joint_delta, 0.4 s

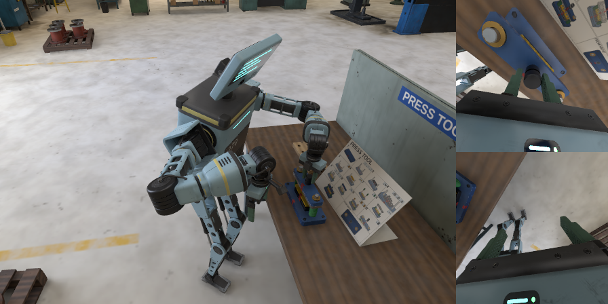R joints 130 73 -102 121 107 -100 49, 345 -350 314, 0 1 -100, 0 -100 -1, 110. L joints 91 19 -82 95 82 -96 145, 442 49 171, -1 1 -100, 94 -34 -1, 38. Torso joints 507. Base. Camera 582 -1029 1087, -37 71 -60, 89 46 0

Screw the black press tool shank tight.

R500500500501500500500500 L500501500502499501493486 B500500500
